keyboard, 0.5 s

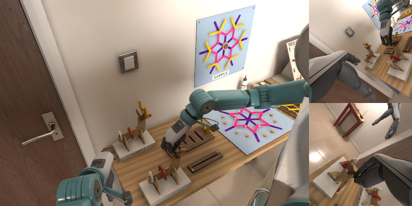R 19 649 571, -13 98 17, -86 -3 -51, 2, tips 15 37 124, 22 54 125, 4 54 126. L -166 546 388, -2 97 26, 6 26 -96, 96, tips 15 12 123, 21 -106 124, 4 -106 125. Base. Camera 833, -5 60 80, 100 7 0

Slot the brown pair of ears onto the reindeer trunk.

R> z6 thumb -1 -11 3 index 1 9 3 middle 0 7 2
